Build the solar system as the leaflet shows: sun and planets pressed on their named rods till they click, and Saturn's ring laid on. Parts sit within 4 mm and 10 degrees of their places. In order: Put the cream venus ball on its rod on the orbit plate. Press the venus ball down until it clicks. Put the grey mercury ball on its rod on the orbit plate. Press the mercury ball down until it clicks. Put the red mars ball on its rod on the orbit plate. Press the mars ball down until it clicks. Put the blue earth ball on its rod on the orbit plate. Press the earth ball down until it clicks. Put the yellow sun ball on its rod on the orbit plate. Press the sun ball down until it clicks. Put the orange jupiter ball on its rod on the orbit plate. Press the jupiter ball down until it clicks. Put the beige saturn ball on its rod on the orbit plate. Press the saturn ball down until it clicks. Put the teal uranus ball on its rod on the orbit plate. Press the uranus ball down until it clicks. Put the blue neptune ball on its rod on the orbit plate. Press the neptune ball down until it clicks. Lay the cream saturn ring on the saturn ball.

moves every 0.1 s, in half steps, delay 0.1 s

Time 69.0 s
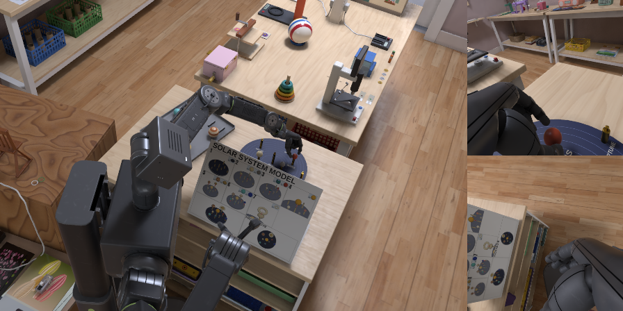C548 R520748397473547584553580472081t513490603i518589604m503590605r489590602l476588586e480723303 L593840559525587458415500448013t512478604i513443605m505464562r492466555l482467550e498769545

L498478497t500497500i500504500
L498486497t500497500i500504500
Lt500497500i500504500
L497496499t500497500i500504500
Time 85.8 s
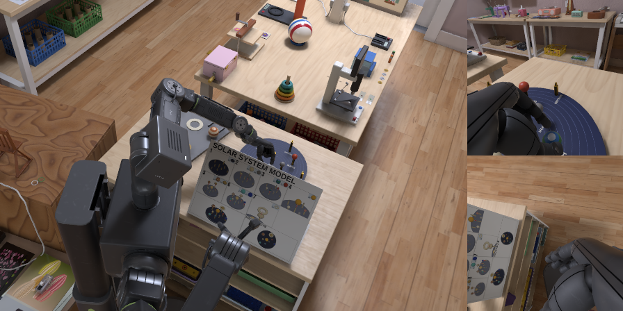C548 R520748397473547584553580472081t513490603i518589604m503590605r489590602l476588586e480722303 L564839543523582448409500459009t513477604i513446606m505464562r492466556l482467550e467768549

Lt500496500i501507500
Lt500496500i501507500
L498500497t500496500i501506499
L498502497t500495500
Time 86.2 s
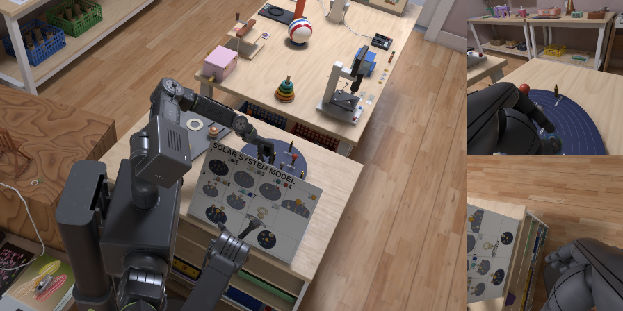C548 R520748397473547584553580472081t513490603i518589604m503590605r489590602l476588586e480722303 L564838543523582448409500459000t513471604i514456606m505464562r492466556l482467550e467768549

L499506498t500495500
L497512499t500495500
L497518499t500495500
L497522499t500496499i500503499
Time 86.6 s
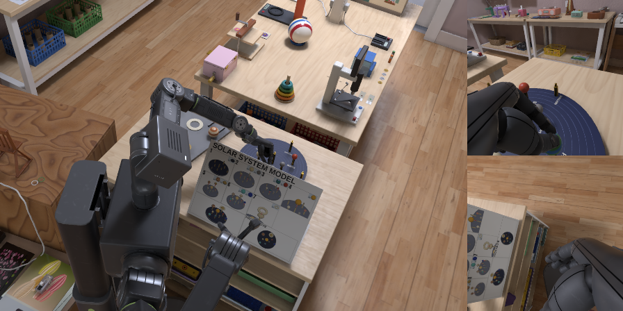C548 R520748397473547584553580472081t513490603i518589604m503590605r489590602l476588586e480722303 L564840543523582448409500459000t513467605i514457605m505464562r492466556l482467550e468769549

L497522499t501487495i502513495m500500498r500500498l500500498
L497522499t500494498i500505499m500500497
Lt501487495i501512495r500500497l500500498
L498508497t500492497i499506497m500500497l500500498
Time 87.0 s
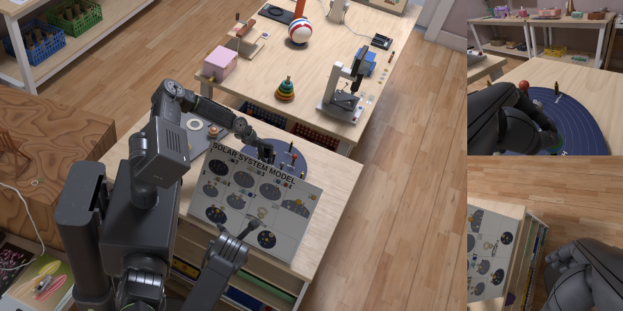C548 R519748396473547584553580472081t513490603i518589604m503590605r489590602l476588586e480722303 L564841543524582448409501459000t513467605i516459605m505464560r492466554l482467549e469769549

L496498498r500500498
L496490498t502496498i500502499m500499500r500500499l500499500
L497482499t501503499i499495500m500500503r500500502l500500501
L497482499t501507500i499490500m500500504r500500502l500500502
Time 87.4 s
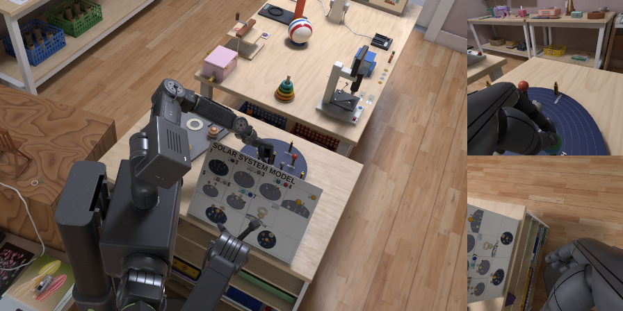C548 R520748397473547584553580472081t513490603i518589604m503590605r489590602l476588586e480722303 L564840543523582448409500459000t512466604i514457605m505463558r492466552l482467547e468769549

Lt500507500
L496492498t500505501r500500502
Ll500500501
hold
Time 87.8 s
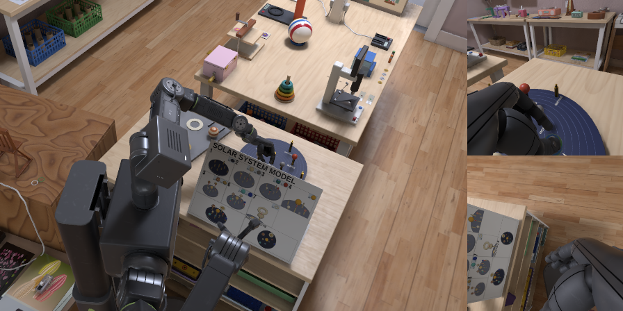C548 R520748397473547584553580472081t513490603i518589604m503590605r489590602l476588586e480722303 L564838543523582448409500459005t512473604i513448605m505463562r492466555l482467549e467768549

hold
hold
hold
L496498498
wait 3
L494476502t500505500i499494501
L489454509t500503500i499497501
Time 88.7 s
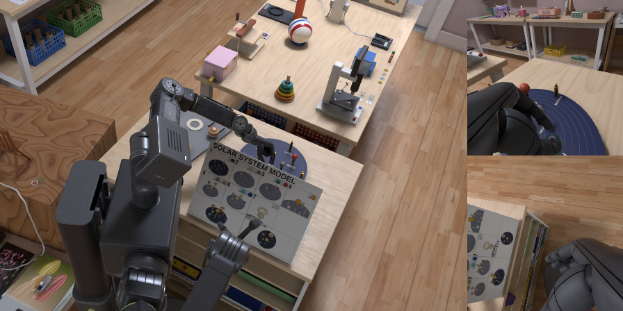C548 R520748397473547584553580472081t513490603i518589604m503590605r489590602l476588586e480722303 L564838543523582448409500460007t512475605i513447605m505463562r492466555l482467550e467768549

L471436537t500507500i499493500
L453432568499498498500t500511500i500489500
L435442596499490498500t500515500i500484500
L424454612496480498500t500518500i500483500
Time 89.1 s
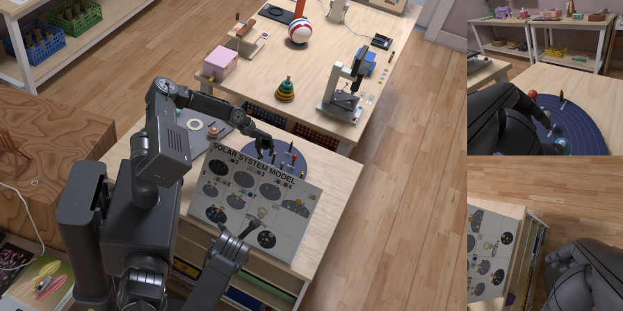C548 R520748397473547584553580472081t513490603i518589604m503590605r489590602l476588586e480722303 L558828552524582448409500458025t512486605i513434606m505463562r492466555l482467550e458768548

L420468620495472496500i500488500
L416478622495470496500
L415484623495470496500
L409488622495472496500
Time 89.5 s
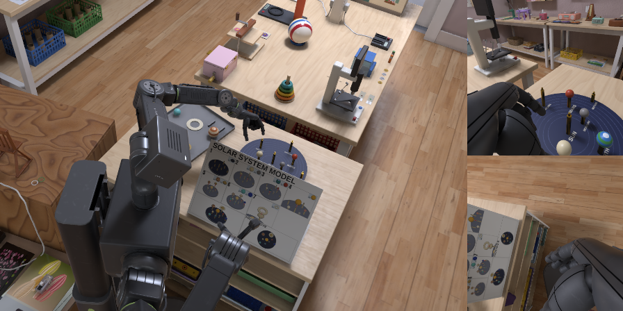C548 R520748397473547584553580472081t513490603i518589604m503590605r489590602l476588586e480722303 L547824569533580450416501446043t512499605i512422606m505463562r492466555l482467550e449770545

L403492616496474498500
L396494609496474498500
L386496596496474498500
L377496586496474498500
